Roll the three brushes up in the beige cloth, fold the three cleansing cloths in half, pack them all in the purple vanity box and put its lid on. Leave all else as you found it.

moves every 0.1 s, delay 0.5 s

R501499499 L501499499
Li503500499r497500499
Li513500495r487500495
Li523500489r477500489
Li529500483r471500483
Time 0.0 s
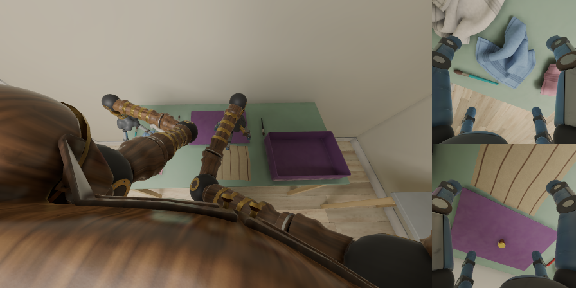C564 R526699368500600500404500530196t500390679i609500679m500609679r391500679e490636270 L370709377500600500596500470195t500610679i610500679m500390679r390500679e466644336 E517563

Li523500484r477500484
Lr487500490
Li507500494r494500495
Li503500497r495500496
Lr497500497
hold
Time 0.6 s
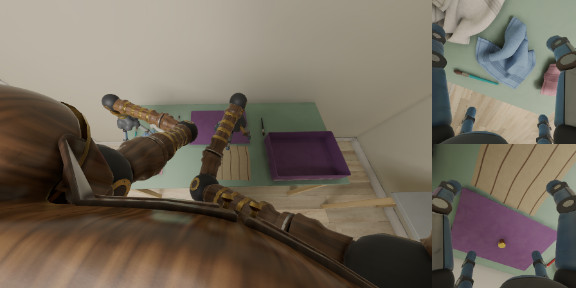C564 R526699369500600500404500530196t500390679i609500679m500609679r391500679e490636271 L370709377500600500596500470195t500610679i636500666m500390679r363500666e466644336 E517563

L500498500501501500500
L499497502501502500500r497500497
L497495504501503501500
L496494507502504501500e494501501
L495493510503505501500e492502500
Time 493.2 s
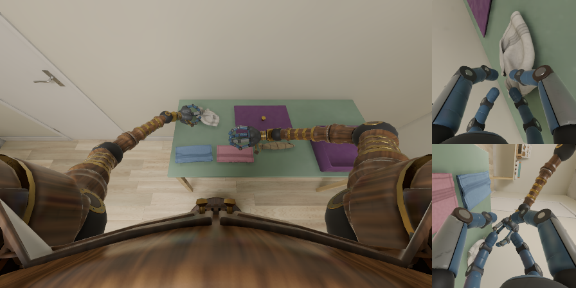C563 R525702365402517501488429569045t500468679i532500679m500532679r468500679e636608311 L467723433566553554516560421036t500528679i528500679m500472679r472500679e386638308 E500562

hold
hold
L499499499
R498500499 L498499499
hold
R499499498
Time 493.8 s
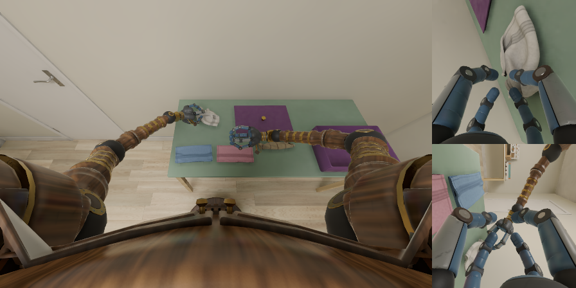C563 R526701365400509500494430571045t500468679i532500679m500532679r468500679e634616308 L468724436563553557520560422036t500528679i528500679m500472679r472500679e389638310 E500562

hold
hold
L501498499498499503500
L502498499496498505500i499500500
L502498500494498506500
L504499500493498506500
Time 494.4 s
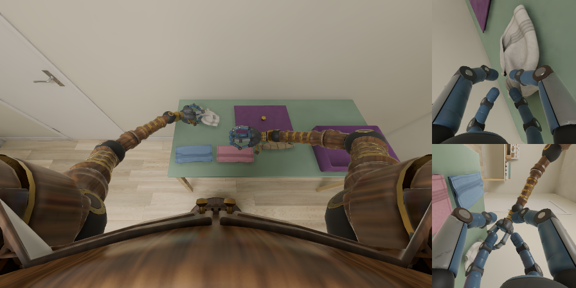C563 R526701365400509500494430571045t500468679i532500679m500532679r468500679e634616308 L468724436563553557520560422036t500528679i528500679m500472679r472500679e389638310 E500562

L505498501492498507500
L506498501492498508500
R500499499 L505498502491498509500
L505498501491498510500i499500500m500501500r501500500
L506498501491498510500t500499500
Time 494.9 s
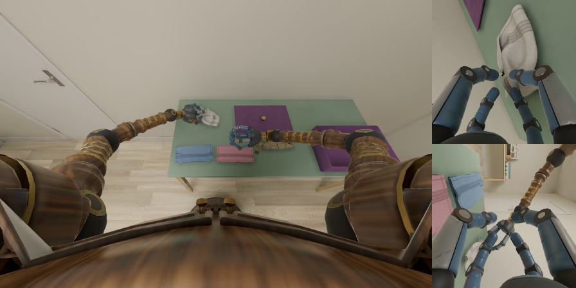C563 R526701365400509500494430571045t500468679i532500679m500532679r468500679e634616308 L469725436558561555518556419036t500528679i527500679m500472679r472500679e386628317 E500562

L506498502490498509500
L506499501490497509500
L505498500492497509500
L505499499495496506500i501500500
L503500499498494502500e519498505
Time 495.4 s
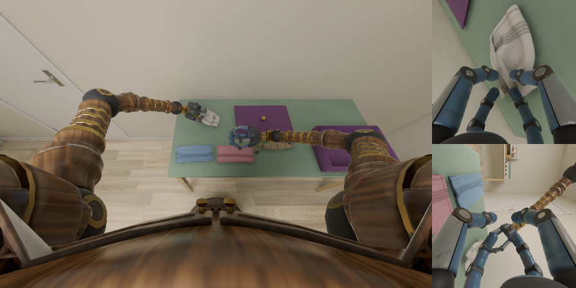C563 R526701365400509500494430571045t500468679i532500679m500532679r468500679e634616308 L471725437546576547514546412036t500528679i527500679m500473679r472500679e396599340 E500562

L502500498500494500500e509504502
L502500497500494500500e505505500
L502500498500494500500e503506499
L503500498501493500500e502507499
L504501496501493500500i499500500
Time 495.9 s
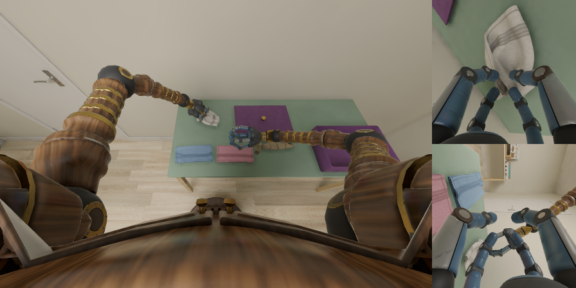C563 R525701365400509500494430571045t500468679i532500679m500532679r468500679e634616307 L473725438533586538515535408034t500527679i527500679m500473679r473500679e415585351 E500562

L505501495501491500500t500499500r501500500
L504502495501490500500e485524491
L504501497501490499500e487527490
L504502498501490499500e491528489
L504502498502489500500e494529489
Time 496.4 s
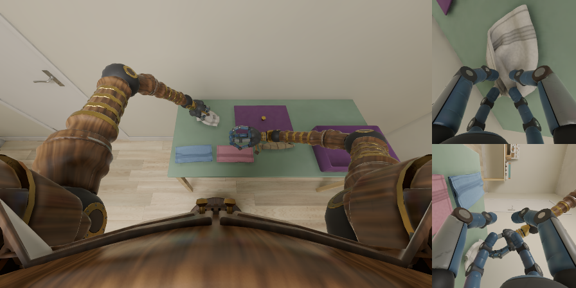C563 R525701365400509500494430571045t500468679i532500679m500532679r468500679e634616307 L475726438528586542525536410034t500527679i527500679m500473679r473500679e419584352 E500562

L504503498502489500500t500499500i498500500m500501500r501500500e498528490
L504502499501489499500i499500500e502523492
L503503499502489499500e506519494
L503505499506491499500
L503505498510492499500t500501500
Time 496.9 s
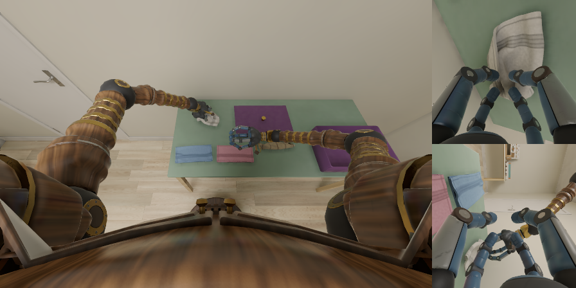C563 R526701365400509500494430571045t500468679i532500679m500532679r468500679e634616308 L477728438520586547542536417033t500526679i526500679m500473679r474500679e411595347 E500562

L502506498512492498500
L503505498512493498500t500500501
L503505499511494498500t500499500
L502504499509495499500e508521490
L500502499505497499500
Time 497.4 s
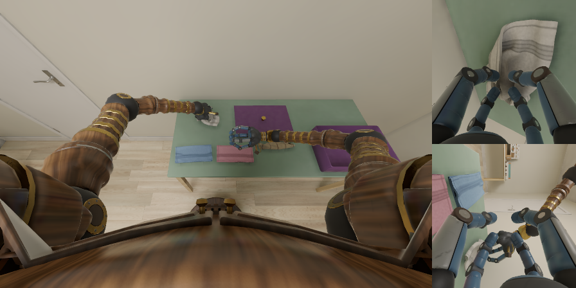C563 R525701365400509500494430571045t500468679i532500679m500532679r468500679e634616307 L479730438511583555557540428031t500525679i525500679m500474679r475500679e410606343 E500562

hold
L499499499501500500500
hold
hold
hold
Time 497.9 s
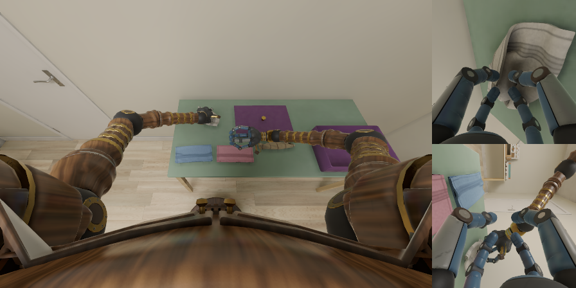C563 R525701365400509500494430571045t500468679i532500679m500532679r468500679e634616308 L480732439506571570566549444031t500525679i525500679m500474679r475500679e410621335 E500562

L500499500t500501500i501500500r499500500
L500500502t500502500m500499500r498500500
L500500504501500500500
L500500505t500502500i502500500m500498500r498500500
L500500506501500500500
L501499505i501500500m500499500
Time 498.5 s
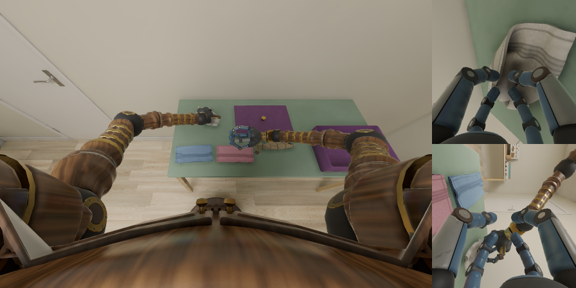C563 R525701365400509500494430571045t500468679i532500679m500532679r468500679e634616308 L480732439506571570566550444031t500525679i525500679m500474679r475500679e410622334 E500562

L500498503
L499496503
L499494502499500500500r501500500
L499493502i499500500
L499492502499500500500t500497499i495500498m500505498r505500498
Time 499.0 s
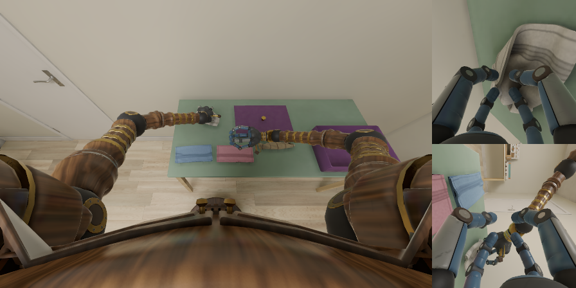C563 R525701365400509500494430571045t500468679i532500679m500532679r468500679e634616308 L481732442506570571566551445035t500528679i527500679m500473679r472500679e412622335 E500562

L499493502499500500500t500498500i498500500m500502500r502500500
L499494502499500500500t500497499i496500499m500504499r504500499e505492505
L499495502499500500500t500499501i500500501m500500501r500500501
L499496502498500500500t500498499i497500499m500503499r503500499
L499498503t500500501i501500501m500500501r500500501
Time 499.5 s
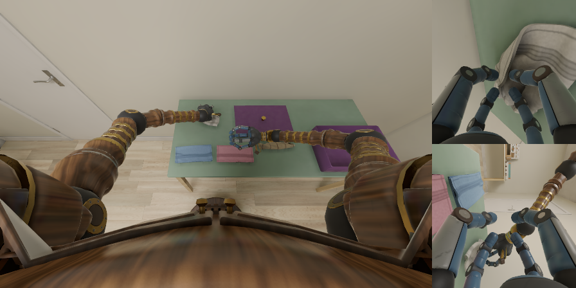C563 R525701365400509500494430571045t500468679i532500679m500532679r468500679e634616308 L481730444506571571566550444035t500528679i527500679m500472679r473500679e413621336 E500562

L499498504498500500500
L499499503m500499501
L499498502499500500500t500496498i495500498m500505498r505500498
L499499500499500500500t500494497i491500496m500508496r509500496
Lt500496498i494500497m500505497r506500497
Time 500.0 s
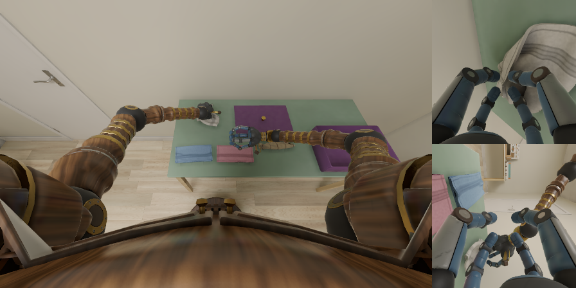C563 R525701365400509500494430571045t500468679i532500679m500532679r468500679e634616308 L481728446506572569566549443028t500524678i523500678m500476678r476500678e414618338 E500562

L499499499t500499500i499500500m500501500r501500500
Lt500502501m500498501r498500501
Li503500502m500497502r497500502
hold
hold
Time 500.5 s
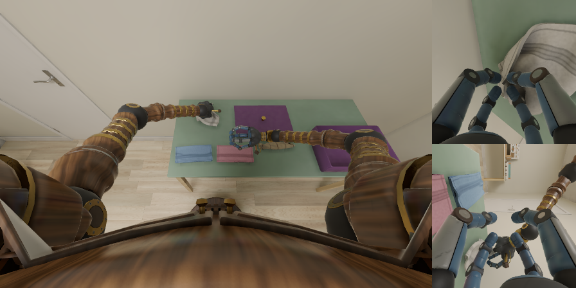C563 R525701365400509500494430571045t500468679i532500679m500532679r468500679e634616308 L481728447506574567566548442020t500520677i519500677m500481676r481500677e415616339 E500562

Lt500501501m500499501
L498499499500501500500i501500500r499500500
L497500499499503500500i502500500m500498500r498500500
L496500499499505500500t500502501i504500501m500497501r496500501
L494500499499507500500t500503500i505500501m500496501r495500501
L494501499498508500500t500504500i505500501m500496501r495500501
L494502499498508500500r497500500
L495503499498507500500t500501500i501500500r499500500e504492505
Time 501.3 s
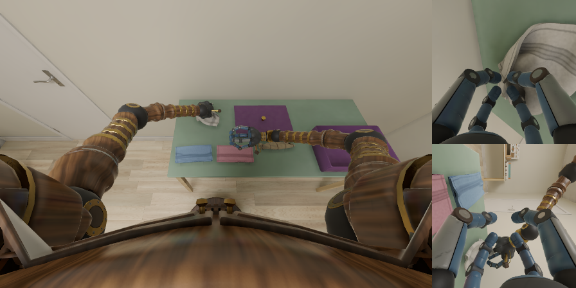C563 R525701365400509500494430571045t500468679i532500679m500532679r468500679e634616308 L481728448506574567566547442024t500523678i520500678m500478678r479500678e415616339 E500562

L497503499499505500500e507494505
L499504500500504500500t500499500m500501500
L499506500500504500500
L499507500500503500500
L499505501500502500500i499500500r501500500
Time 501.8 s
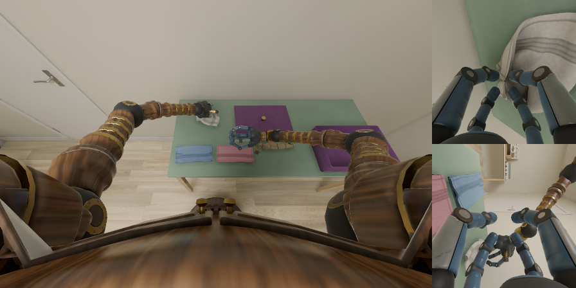C563 R525701365400509500494430571045t500468679i532500679m500532679r468500679e634616308 L479729448514576564558546433033t500526679i526500679m500474679r474500679e413613340 E500562

L499503502500502500500
L500501502
L501500502
L502499502
L501499503
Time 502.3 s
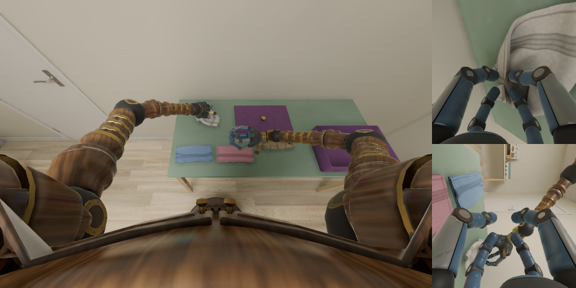C563 R525701365400509500494430571045t500468679i532500679m500532679r468500679e634616308 L479733448518576562552546428032t500526679i526500679m500474679r474500679e414613341 E500562

L501499503
L501499502t500499500
L500498501i499500500m500501500
L500499500
L499499499
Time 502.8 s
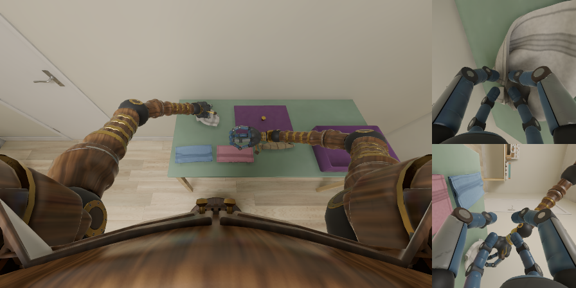C563 R525701365400509500494430571045t500468679i532500679m500532679r468500679e634616308 L479734451520577561551546427032t500526679i526500679m500475679r475500679e418613342 E500562

hold
hold
hold
hold
L499499497
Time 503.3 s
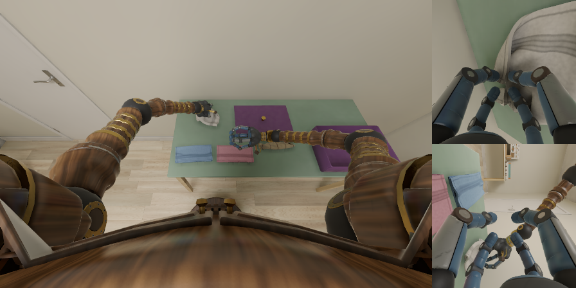C563 R525701365400509500494430571045t500468679i532500679m500532679r468500679e634616308 L480734453519577561551546427030t500525679i525500679m500475679r475500679e421613342 E500562

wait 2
L499498497499499500500t500501500i501500500m500499500
L500497497497499500500r499500500
L502496497496499501500e512495504
L504496497496499501500t500501500i502500500m500498500e512498503
L504497496496498501500t500501500r499500500e513498503
L503497497496498502500i501500500e513499502
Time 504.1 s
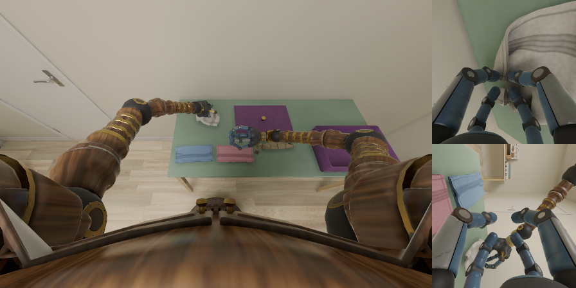C563 R525701365400509500494430571045t500468679i532500679m500532679r468500679e634616308 L480734453519577561551545427030t500525679i525500679m500475679r475500679e421613342 E500562

L503498497496499501500
L503500497496500501500t500501500i501500500m500499500r499500500
L503501498497500501500
L502502498497500501500r499500500
L501503498
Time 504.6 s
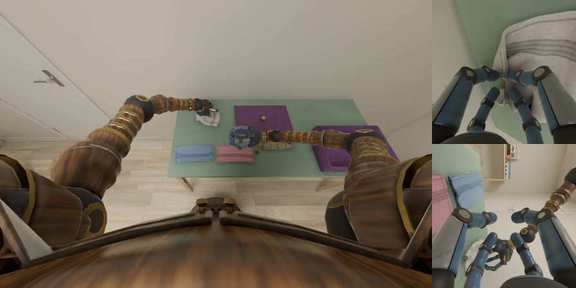C563 R525701365400509500494430571045t500468679i532500679m500532679r468500679e634616308 L482733452516581556552541425033t500526679i527500679m500473679r474500679e424610344 E500562

L500503498499500500500
L499504498499500500500
L499503498499500501500m500501500
L499502498t500497499i495500498m500506498r505500498
Lt500493497i490500496m500511495r510500496
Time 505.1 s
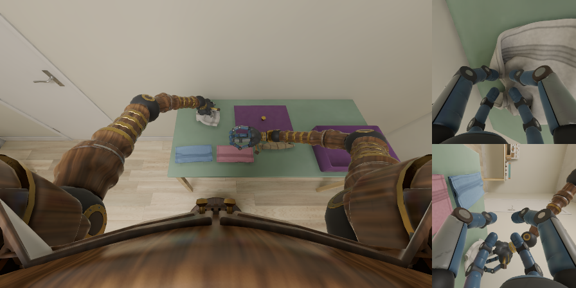C563 R525701365400509500494430571045t500468679i532500679m500532679r468500679e634616307 L484734452515585551552537423035t500527679i528500679m500472679r473500679e429610345 E500562

L499499499t500488494i482500491m500518491r517500492
Lt500484491i477500487m500522487r522500487
L499499499t500487493i481500489m500519489r519500489
Lt500492496
L500498498
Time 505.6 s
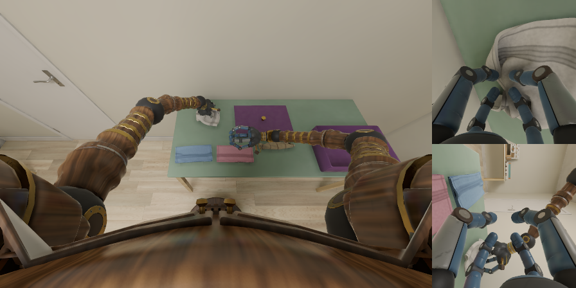C563 R525701365400509500494430571045t500468679i532500679m500532679r468500679e634616308 L483737452514586549551536422031t500526678i525500678m500475678r475500678e433613344 E500562

L500498498t500493496i489499493m500512493r512499493
Li488499493
L499498498
Lt500492496m500513492
hold
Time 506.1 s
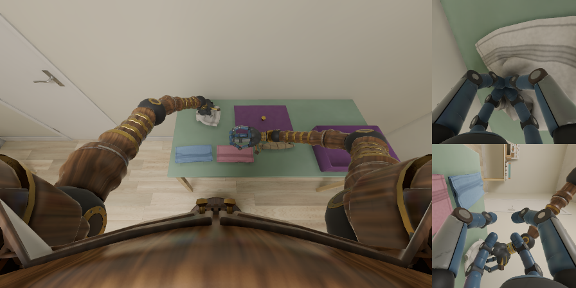C563 R525701365400509500494430571045t500468679i532500679m500532679r468500679e634616307 L483737453514586549551536422003t500513672i510501670m500490671r490501671e435614343 E500562

L499498497501500499500r513499492
Lt500492495i487499492
L499498497501500500500m500514491
L499498497501500500500t500491495
L500498497502500499500r514499492
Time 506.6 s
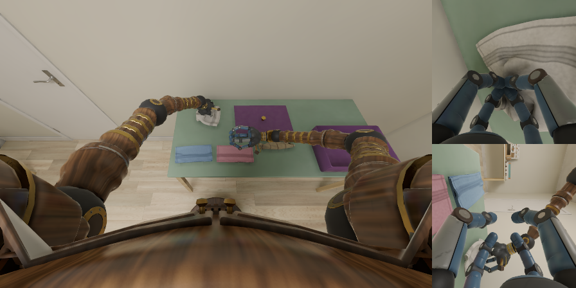C563 R525701365400509500494430571045t500468679i532500679m500532679r468500679e634616307 L484737454514586550551536422003t500513673i510501671m500490671r490501671e436614343 E500562

L499498497
L499498497501500500500i486499492r514499491
Lm500515491
Li486499491
Lt500490495r515499491
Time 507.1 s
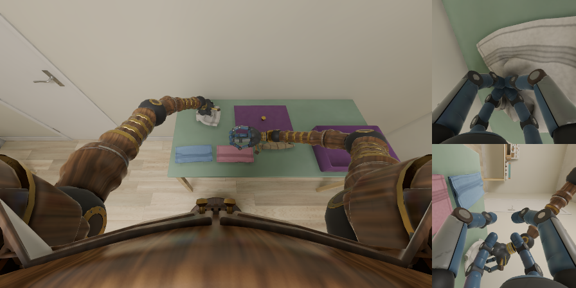C563 R525701365400509500494430571045t500468679i532500679m500532679r468500679e634616307 L484737454514585551552537423002t500513673i510501671m500490672r490501672e435614343 E500562

hold
L499497497t500490494i485499490m500516490r515499490
Lt500490494r516499490
hold
Lm500517489
Lt500489493i484499490
Lr516499489
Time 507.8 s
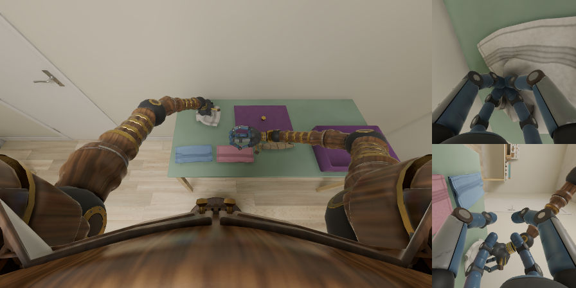C563 R525701365400509500494430571045t500468679i532500679m500532679r468500679e634616307 L484737454515584552552538423002t500512674i509501672m500490673r490501673e435614343 E500562

hold
hold
L499497496
hold
L499497496
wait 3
L499495497
L498492496
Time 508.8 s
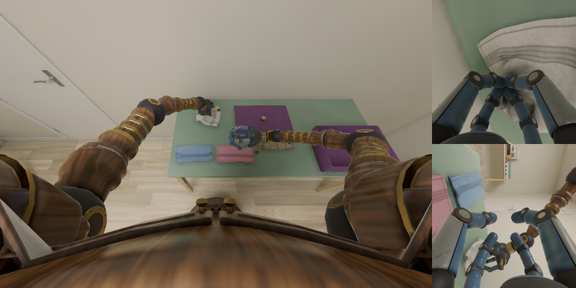C563 R525701365400509500494430571045t500468679i532500679m500532679r468500679e634616307 L484737454515584552552538423002t500512674i509501673m500490673r491501673e434614343 E500562

L498488494
L499486493t500490494i486499491m500515490r514499490
L499484492t500492496i489499493m500512493r511499493
L498484491499500500500t500493496i490499494m500511494r510499494
L498486491t500497498i495499497m500506497r505499497
L498490491499501500500t500505502i505499503m500495502r495499502e495491503
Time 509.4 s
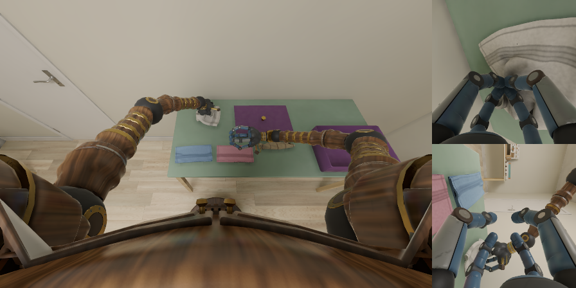C563 R525701365400509500494430571045t500468679i532500679m500532679r468500679e634616307 L483735453515584552552538424002t500512674i509501673m500490673r491501673e432613344 E500562

L498492491499504502500t500510504i513499505m500488505r487499505
L498494490499508505500i512499505m500488505
L497494488498511506500t500508502i511500503m500489503r489500503e495497500
L497495487498513507500i505500501m500495501r495500501e494500499
L497496486498514507500t500504500i505500501m500495500r495500501e495498500
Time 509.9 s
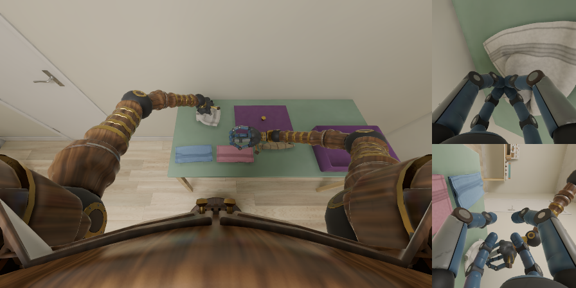C563 R525701365400509500494430571045t500468679i532500679m500532679r468500679e634616307 L483728450515584551552538423004t500513675i510501673m500490674r490501674e423606346 E500562

L497496486498515508500e498493502
L497495486498516508500t500504500i504500500m500496500r496500500e500490503
L498496485498516508500i503500500r497500500e499494502
L498497485498516509500t500504500i504500500m500496500r496500500e500497501
L498497486498516509500
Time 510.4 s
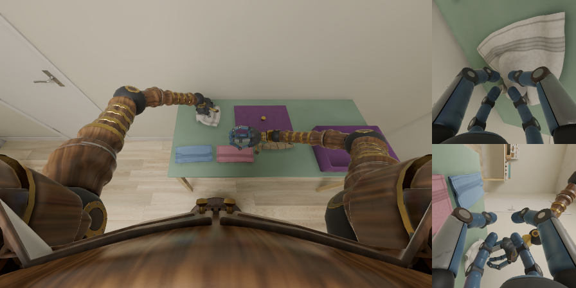C563 R525701365400509500494430571045t500468679i532500679m500532679r468500679e634616307 L482726445515587547532540414029t500525679i524500678m500476679r476500678e418602347 E500562

L497496488498515508500t500503500i504500500m500496500r496500500e500500500
L497498488498515508500e499506498
L498500489498515507500
L498501490499515506500t500502500i502500500m500498500
L499501490499515505500t500501500i501500500r499500500
